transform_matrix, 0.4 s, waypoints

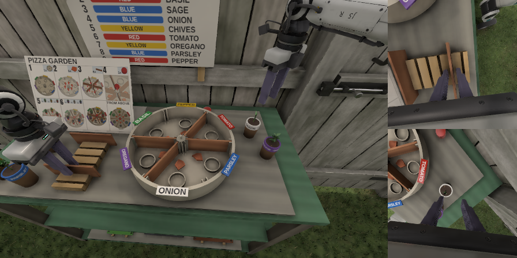R 594 -309 200, 0 0 -100, 49 -87 0, 49. L 448 366 71, -1 0 -100, -99 15 1, 22. Base. Head -5 46. Camera 150 -7 523, 69 -6 -72, -9 -100 0
right matrix: 0.869 0.494 -0.004 0.594 0.494 -0.869 -0.001 -0.309 -0.004 -0.001 -1.000 0.200; gripper: 0.049
left matrix: -0.152 -0.988 -0.006 0.448 -0.988 0.152 -0.001 0.366 0.001 0.006 -1.000 0.071; gripper: 0.022
base: 0.000 0.000 0.000
head: -0.088 0.804

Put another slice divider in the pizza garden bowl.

left matrix: -0.151 -0.989 0.001 0.448 -0.989 0.151 -0.001 0.366 0.001 -0.001 -1.000 0.065
